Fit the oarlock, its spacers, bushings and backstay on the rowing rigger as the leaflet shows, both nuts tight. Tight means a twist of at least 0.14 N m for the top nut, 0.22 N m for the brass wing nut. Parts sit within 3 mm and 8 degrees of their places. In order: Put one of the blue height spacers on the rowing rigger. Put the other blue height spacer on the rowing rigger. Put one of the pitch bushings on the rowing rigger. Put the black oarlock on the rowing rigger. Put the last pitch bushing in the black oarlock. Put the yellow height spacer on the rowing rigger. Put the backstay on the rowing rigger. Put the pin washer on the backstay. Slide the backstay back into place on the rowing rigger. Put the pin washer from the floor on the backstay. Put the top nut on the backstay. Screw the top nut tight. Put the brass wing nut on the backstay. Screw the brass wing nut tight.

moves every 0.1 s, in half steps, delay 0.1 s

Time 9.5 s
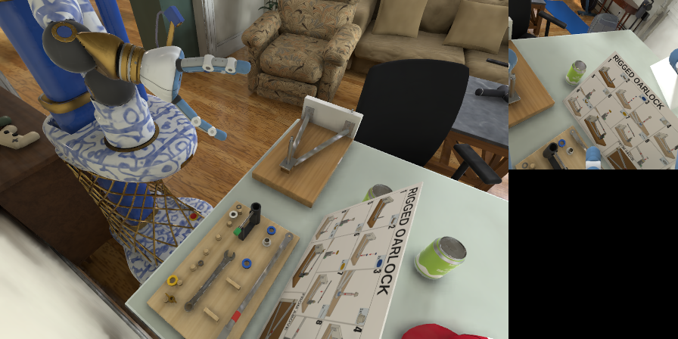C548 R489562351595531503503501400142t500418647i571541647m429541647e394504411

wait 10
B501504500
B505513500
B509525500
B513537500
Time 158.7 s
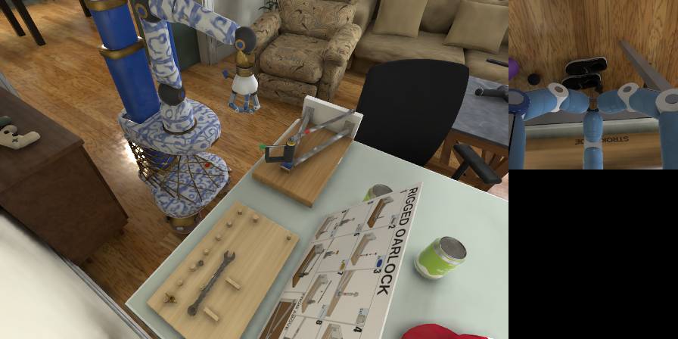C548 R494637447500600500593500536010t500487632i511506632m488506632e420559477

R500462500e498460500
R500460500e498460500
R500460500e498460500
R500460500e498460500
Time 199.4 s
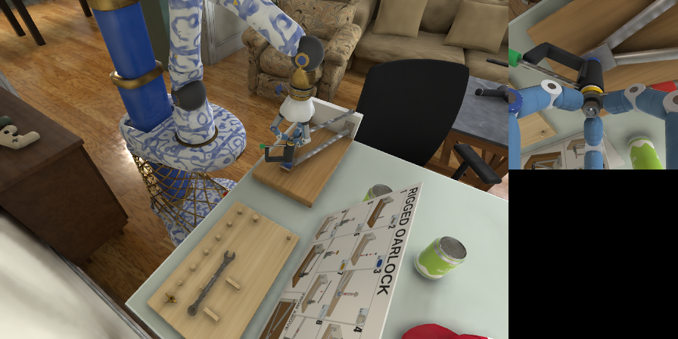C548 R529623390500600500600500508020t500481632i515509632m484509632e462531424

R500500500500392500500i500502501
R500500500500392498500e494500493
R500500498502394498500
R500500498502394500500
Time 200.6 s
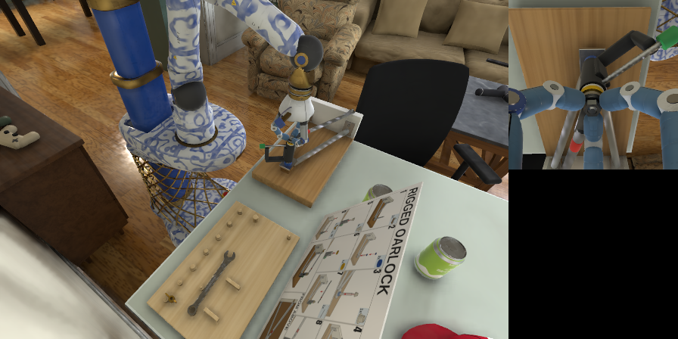C548 R529623390500600500458500591013t500484633i513508634m490506631e461531422

R500500502500524500500t500516489i480487481m515491487
R500500502500568500500t500513492i484489486m510493493
R500498500500596500500t500514490i481489483m511492491
R500498500500606500500t500515489i479490482
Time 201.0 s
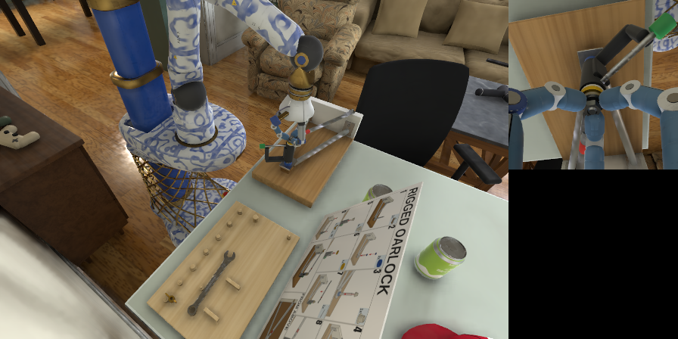C548 R529623390500600499490501600012t500484633i514505633m492507630e461531423

R500498502500608500500t500516488i478492482m512488488
R500498502500608500500t500514491i480496486m508489492
R502498502500608500500t500514489i479498485m509486490
R504498499502608500500t500513490i480501486m507485491
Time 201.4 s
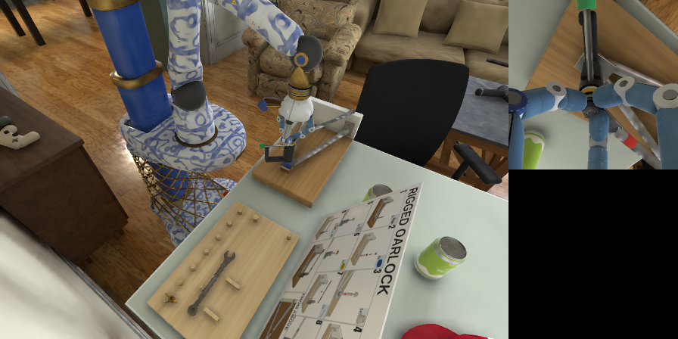C548 R529623390500600499566501575011t500485633i514499632m494511630e461531424

R504498499502606500500i481503487m506483491
R504498499500606500500t500511492i483508491m502483494
R503498497498608500500t500510493i491501495m506488493
R502498498500608500500m507488492
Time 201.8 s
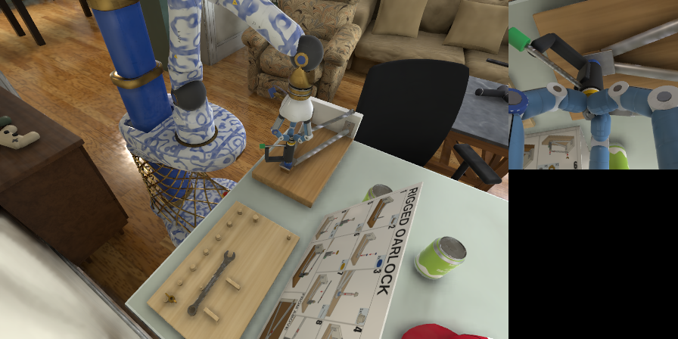C548 R529623390500600500599501514008t500486633i509499629m494511630e462531424

R502500498500606500500t500511492i490497493m509489491
R500500498500606500500m509488490
R500500498500606500500t500510493m508488491
R500500500500608500500i490500494
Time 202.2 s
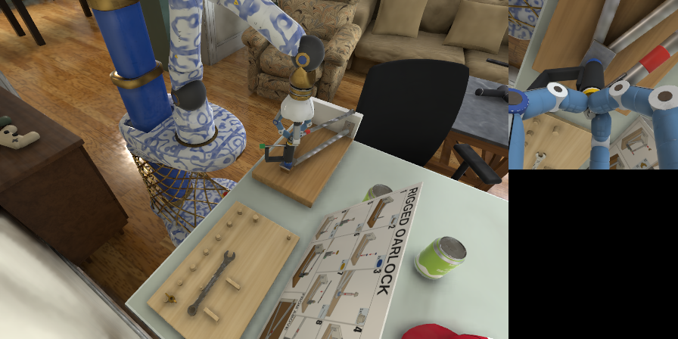C548 R529623390499600500570501429009t500486632i510498629m496512630e463531424

R500498498498608500500i491501495m506487493
R498498498498606500500t500509493i490502494m505487493
R498498500498606498500t500511493i488501494m506486493
R502500500498608498500t500512493i486501493
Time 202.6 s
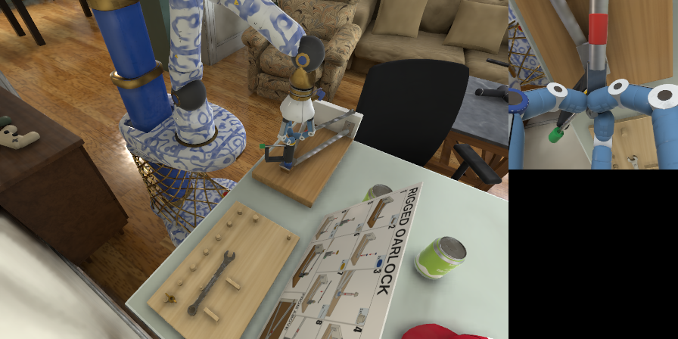C548 R529623390499600500497500400011t500486633i512498629m498513629e463531425

R506500499498608500500i483501491m504485493
R507500496498608500500m503485494
R506500490498610498500i484504493m506488493
R500498490498610500500t500499502i500507504m495501504
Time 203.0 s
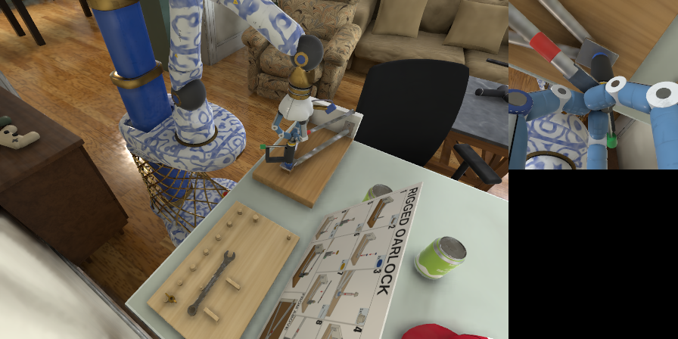C548 R529623391499600500432500427002t500491631i511495629m496504629e463531425

R495498495500606500500
R493500495500568500500t500498502i500510504m495503504
R493502497500526500500i499511504m497503503
Rt500501500i497512503
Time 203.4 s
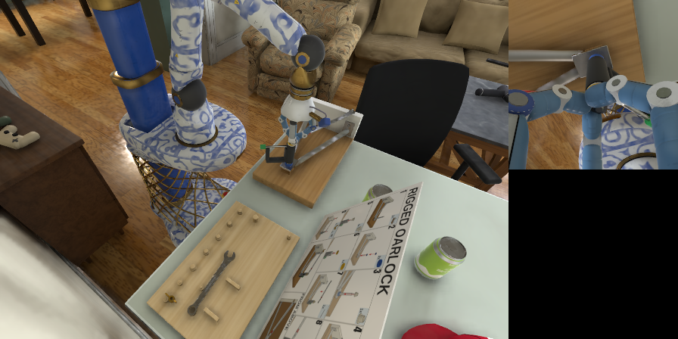C548 R530623390501600500401501489007t500490633i513494631m491504632e463531425

Rt500501500i496512503
R498500500500500500500i495512502m500503502
Ri494512502
Rt500501499i493511501m501502501
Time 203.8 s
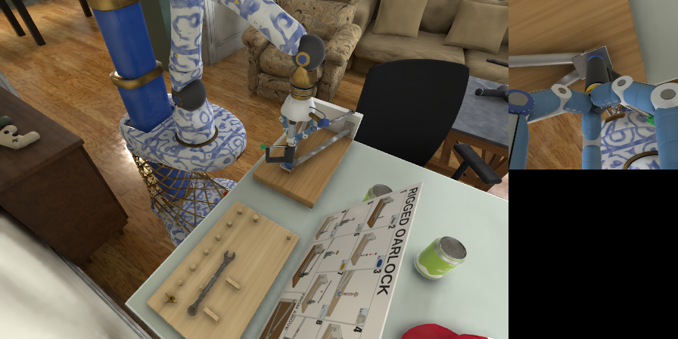C548 R531623390501600500400501492009t500489633i514500633m489505634e463531425

Ri491511500m502502500
Ri490511499
Ri489511498m503501499
Ri488510498m504501499
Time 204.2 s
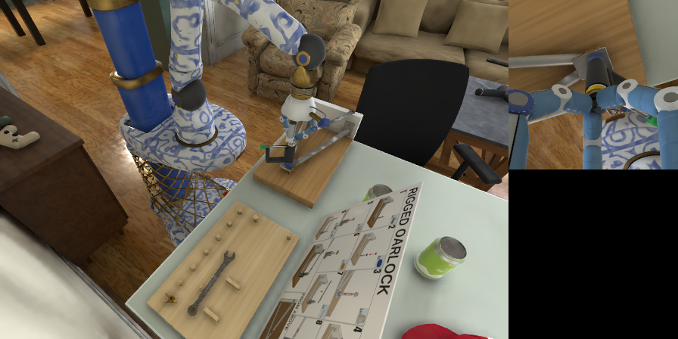C548 R531622389501600500400501492009t500490633i513505634m489506634e463531425

R495504505i488508497m504501498
Rt500499500i490508497m503502498
Rt500492500i496508496m498506498
Rt500491500i500507496m495506498
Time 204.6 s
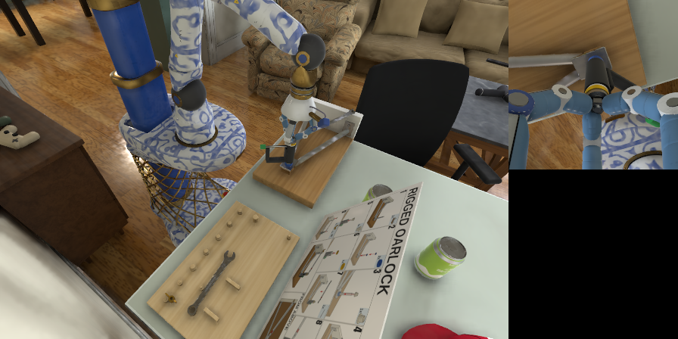C548 R530622390501600500400501492011t500489633i506516633m490507633e463531425

Rt500491500i504503498m494504499
Rt500497500i507497501m496500500
Ri507493502
Ri505493502
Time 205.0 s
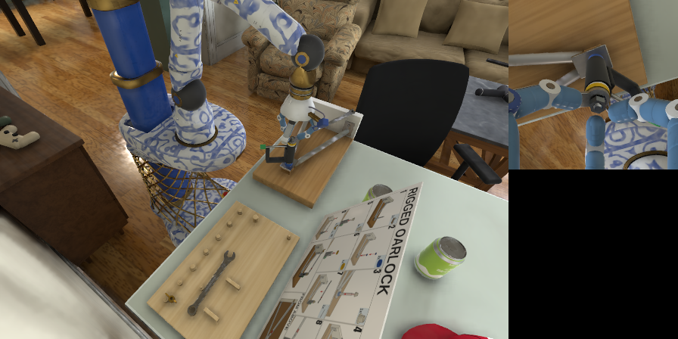C548 R530623390501600500400501492024t500480633i509519631m485511632e463531425

Rt500501500i504494501
hold
hold
R499500496i501498500
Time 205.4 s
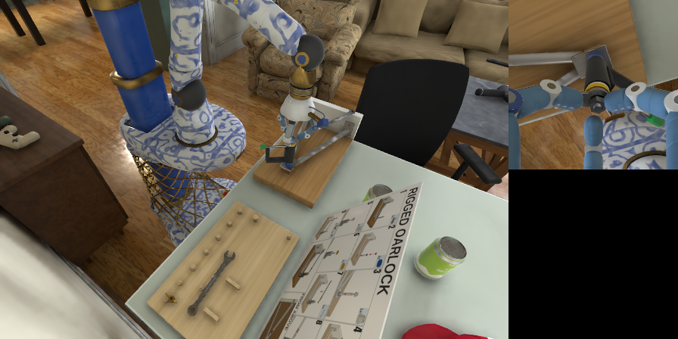C548 R530623390501600500400501492021t500481633i515510633m484510632e463531425

R496500493500492500500
R497500495500454500500
R500500498500416500500
R500500500500398500500
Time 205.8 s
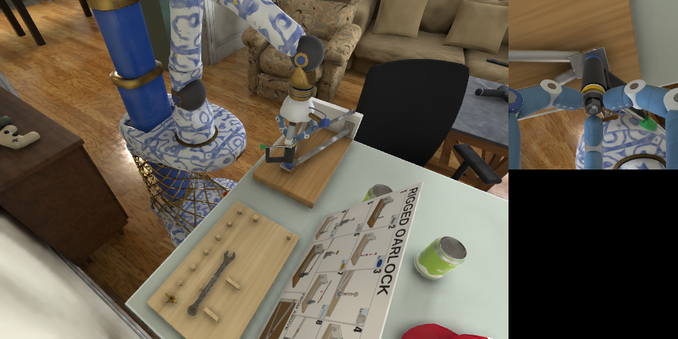C548 R530623389501600500403501476021t500481633i516509633m484510632e463531425

R500500500500394498500
R500498500500394498500
R500498500500394500500
R500500500500396500500
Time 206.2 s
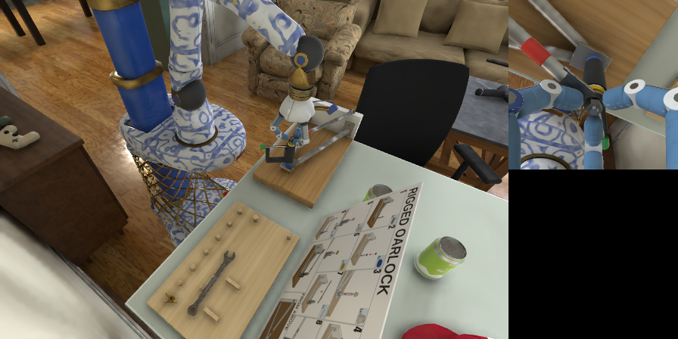C548 R530623389501600500458500409021t500481633i516509633m484510632e463531425

R500500500500394500500
R500500500500394498500
R500500500500394498500
R500500500500394500500
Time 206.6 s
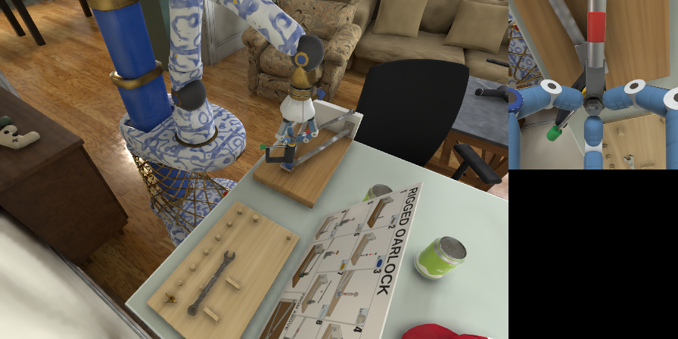C548 R530623389501600500537499407021t500481633i516509633m484510632e462531425

R500500500500394500500
R500500500500394500500
R500498500500396500500
R500498500500396500500
